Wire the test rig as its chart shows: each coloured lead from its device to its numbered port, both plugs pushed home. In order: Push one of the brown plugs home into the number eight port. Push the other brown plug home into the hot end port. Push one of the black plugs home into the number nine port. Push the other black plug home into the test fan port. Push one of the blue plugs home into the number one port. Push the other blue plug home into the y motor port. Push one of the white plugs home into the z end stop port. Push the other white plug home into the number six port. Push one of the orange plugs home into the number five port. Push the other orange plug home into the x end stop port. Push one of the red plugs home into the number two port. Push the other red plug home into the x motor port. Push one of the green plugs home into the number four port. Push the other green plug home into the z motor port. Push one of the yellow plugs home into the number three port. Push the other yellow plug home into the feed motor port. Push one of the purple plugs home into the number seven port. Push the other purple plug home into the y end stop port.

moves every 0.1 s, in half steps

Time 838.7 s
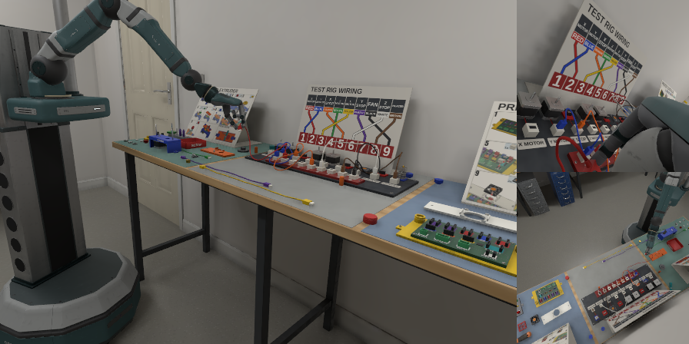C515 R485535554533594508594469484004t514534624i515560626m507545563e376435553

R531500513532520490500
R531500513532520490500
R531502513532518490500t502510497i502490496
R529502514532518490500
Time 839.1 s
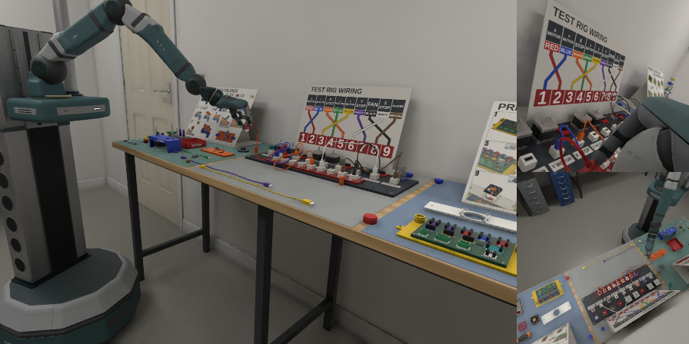C515 R492535557541588524588469465004t514534624i516560626m507545563e379439553

R529502514533518489500i501491497
R531502513534518490500i501490497
R531502513534516490500t501510497
R532504514533516491500i502490497
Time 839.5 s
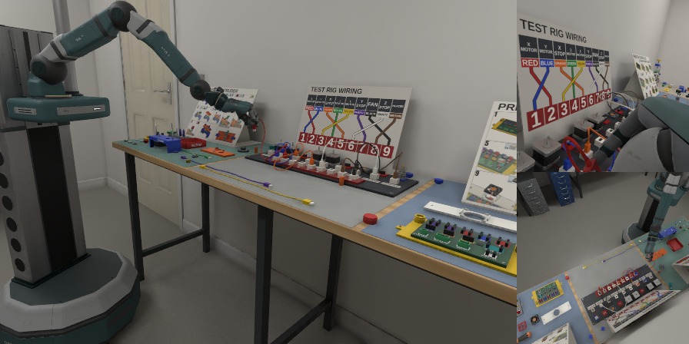C515 R498535561550578538581474447004t515534624i515560626m507545563e382444554

R529506514533514491500t501511497i502489497
R531510513534514490500t501509497i502490497
R531520513534514490500
R529532514534514490500
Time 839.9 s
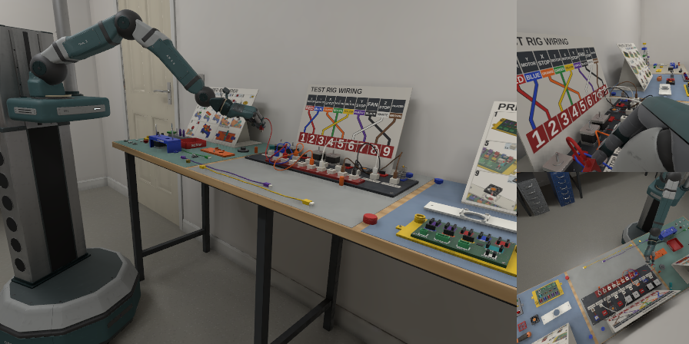C515 R504537564558566548574483435003t515534624i516560626m507545563e386452555

R529546514533512491500t501512497i501488496
R525556512530510491500t502514496i502486495
R521558508524508494500t501512497i501488496
R515550505517506495500t501509497i501491497
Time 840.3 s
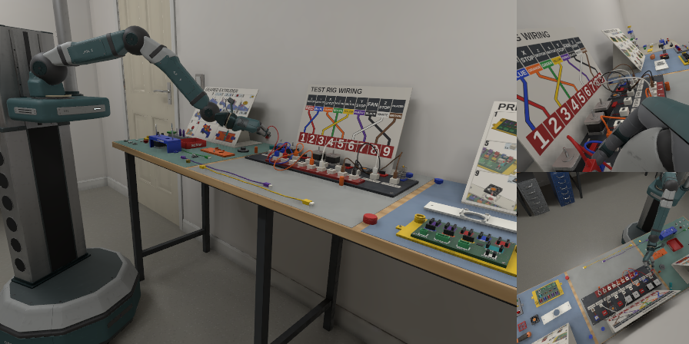C515 R510547567565550557568496426003t515534624i516560626m507545563e391464556

R507528502
R500510500
R499500499
hold
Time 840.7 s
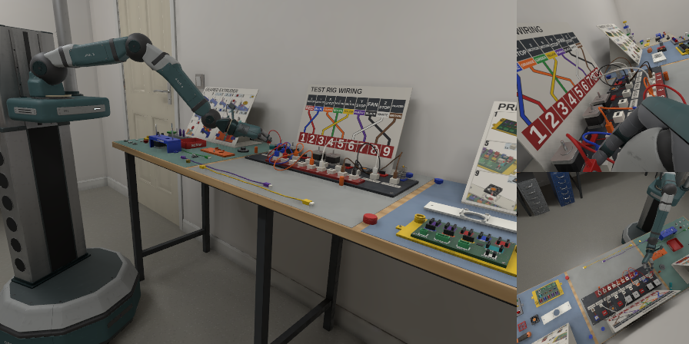C515 R511551568567547558567498425004t515534624i515560626m507545563e393469557

hold
hold
R512504516495496507500
R524510529491492511500
R524522529490492510500
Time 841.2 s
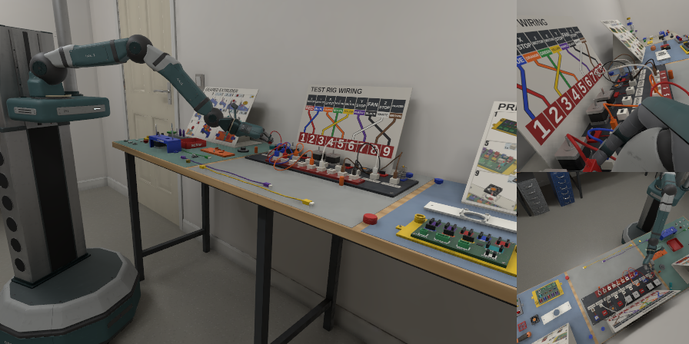C515 R513551570564550558568498427004t515534624i515560626m507545563e393471558

R513532518494494505500
R504524507497498503500
hold
R500500500
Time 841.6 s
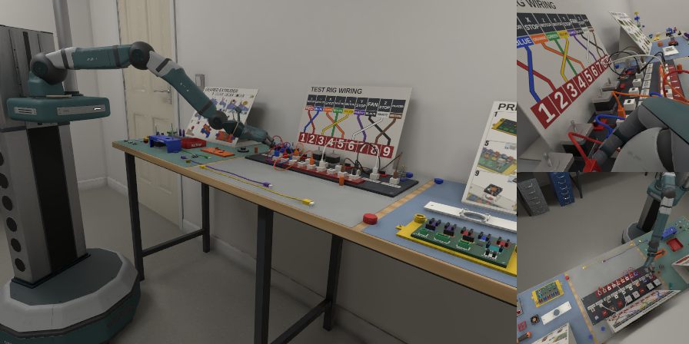C515 R515557573560555558570498429004t515534624i515560626m507545563e394475559

hold
hold
R500502500
R500506500497498500500
R500510500
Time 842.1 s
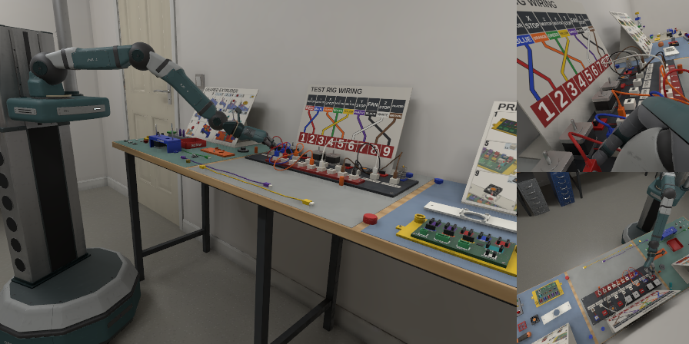C515 R515557573560555558571497430004t515534624i515560626m507545563e394476559

R500510500
hold
Rt502511497i502489497
Rt501513496i502487496
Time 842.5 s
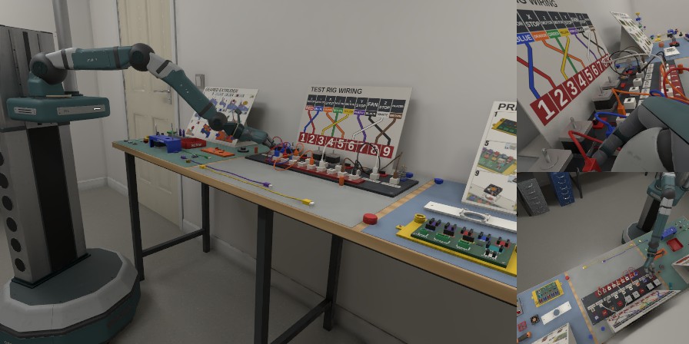C515 R515558573560555558571496430003t516534624i516560626m507545563e394477559

Rt501514496i502486496
R499504501t501518494i503482493
R496508498t502526489i505473488
R494510497t502527488i505472487
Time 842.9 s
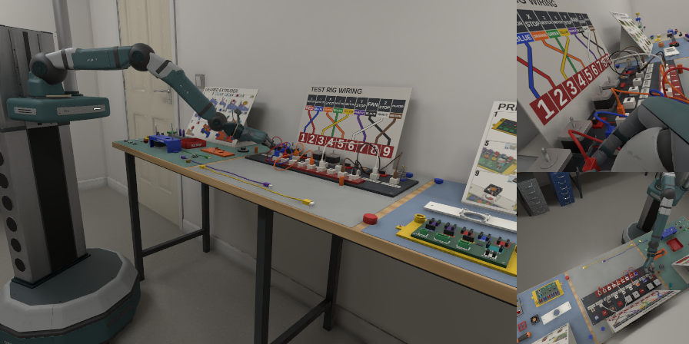C515 R515558573560555558571496429002t516535624i516560626m507545563e394477559

R494512497
R497512500t502527489
R501512504
R505514506
